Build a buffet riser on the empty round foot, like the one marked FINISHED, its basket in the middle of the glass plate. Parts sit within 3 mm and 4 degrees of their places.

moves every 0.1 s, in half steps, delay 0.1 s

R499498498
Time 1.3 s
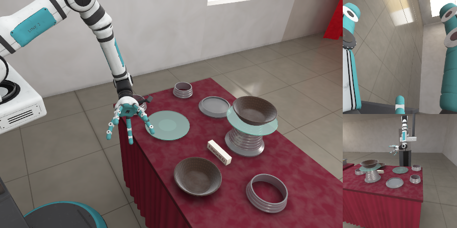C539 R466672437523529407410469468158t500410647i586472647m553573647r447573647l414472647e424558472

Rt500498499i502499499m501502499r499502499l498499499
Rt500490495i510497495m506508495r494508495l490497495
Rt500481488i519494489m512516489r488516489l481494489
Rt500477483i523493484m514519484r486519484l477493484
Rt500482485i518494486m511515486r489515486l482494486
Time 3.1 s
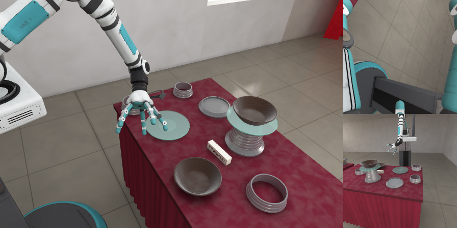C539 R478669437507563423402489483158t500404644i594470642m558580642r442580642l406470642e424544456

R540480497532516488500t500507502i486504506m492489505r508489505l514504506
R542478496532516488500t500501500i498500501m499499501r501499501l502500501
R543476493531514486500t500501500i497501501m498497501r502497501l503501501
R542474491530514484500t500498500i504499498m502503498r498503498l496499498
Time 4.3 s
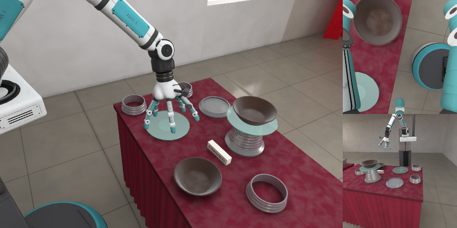C539 R507650432523595477407528523158t500405644i590471644m556577644r444577644l410471644e415527432

R526460475525514477500
R520462473524514476500
R516464473523514474500
R511466475521516475500
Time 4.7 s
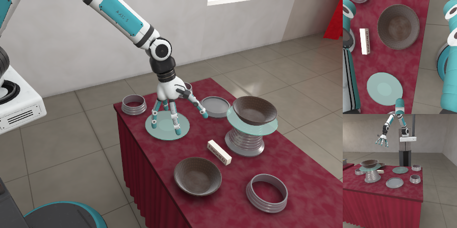C539 R513643427536593490415537537158t500405644i590471644m556577644r444577644l410471644e409522426

R506470480521516475500
R502476486520516473500
R497482495520516473500
R497490499515512480500
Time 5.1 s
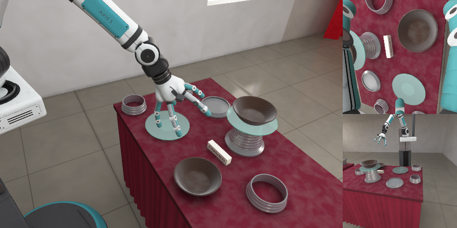C539 R515637424553585499429545554158t500405644i590471644m556577644r444577644l410471644e402519423

R497496499
hold
hold
hold
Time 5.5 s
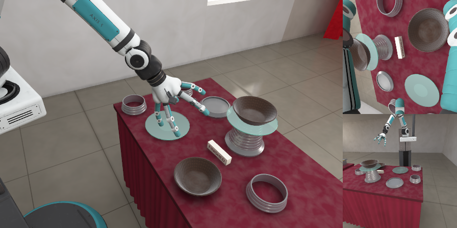C539 R515636424559581501434547559158t500405644i590471644m556577644r444577644l410471644e402518423

R497498499
R497496497
hold
R496498500
hold
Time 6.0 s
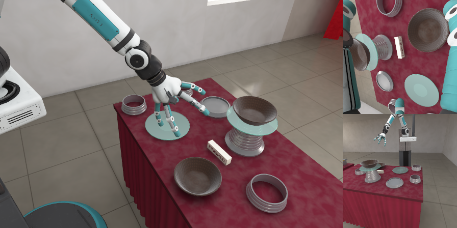C539 R515636423558581501434547558158t500405644i590471644m556577644r444577644l410471644e401518423

hold
hold
B502497500
B507488500
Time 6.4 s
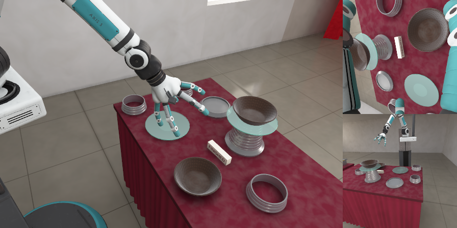C539 R515636424559581501434547558158t500405644i590471644m556577644r444577644l410471644e402518422

B515475500
B522464499
B527455499
R505502497 B529450499
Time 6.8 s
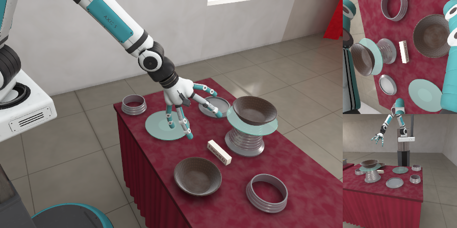C539 R534636418559581500434547559158t500405644i590471644m556577644r444577644l410471644e418518418

B530448499
B530450499
B527455499
B523462500
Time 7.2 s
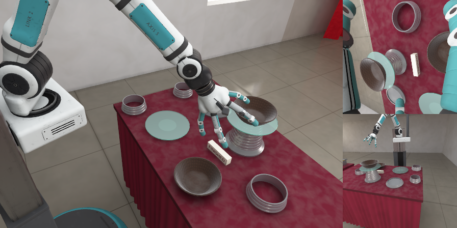C539 R556637412558581500434547559158t500405644i590471644m556577644r444577644l410471644e443518411

B517472500
B510483500
hold
hold
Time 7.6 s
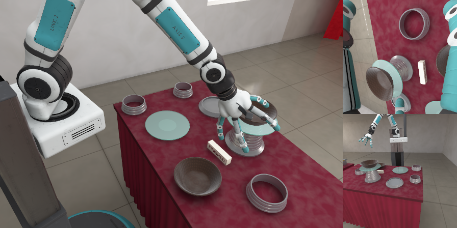C539 R566636409558581500434547559158t500405644i590471644m556577644r444577644l410471644e452518409

hold
hold
hold
hold
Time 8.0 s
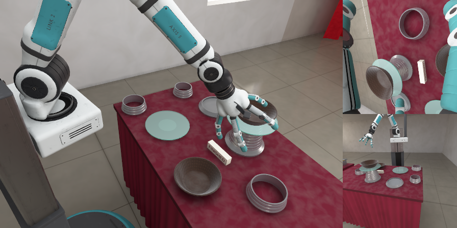C539 R565636409558581500434547559158t500405644i590471644m556577644r444577644l410471644e452518409

hold
hold
hold
R497502499
R497510499e500512500
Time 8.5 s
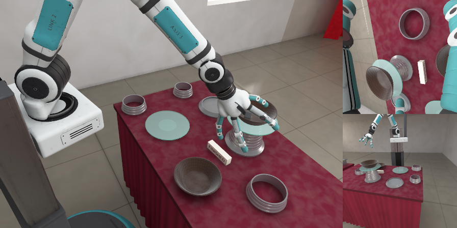C539 R565636409558581500434547559158t500405644i590471644m556577644r444577644l410471644e452518409

R497520499e498524501
R497528499e498532501
R499536498e502538499
R499546498e504542500
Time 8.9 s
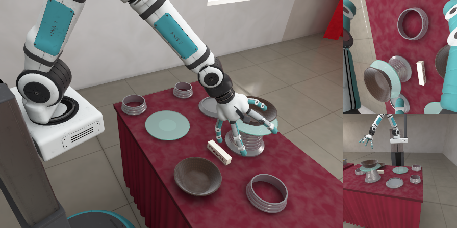C539 R565642409558581500434547559158t500405644i590471644m556577644r444577644l410471644e452525409

R498548501e504544500
R498546501e503542501
R497540499e502542499
R497538499e500540500
